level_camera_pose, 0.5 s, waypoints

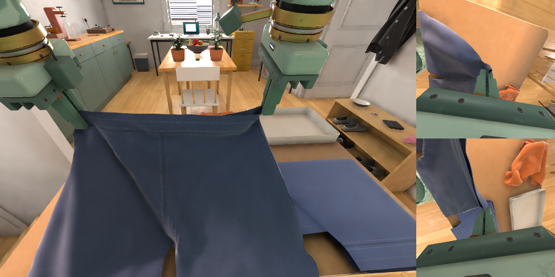R 112 147 280, 0 98 19, -4 -19 98, 2. L -240 166 263, -1 98 22, -4 -22 98, 3. Base. Head -3 38. Camera 398, 0 62 78, 100 0 0
R528537320500598519496481598002 L440541316499598522496478598003 B500500500 E500500

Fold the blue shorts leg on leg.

R528549333500598518496482598003 L440554329499598520496480598001
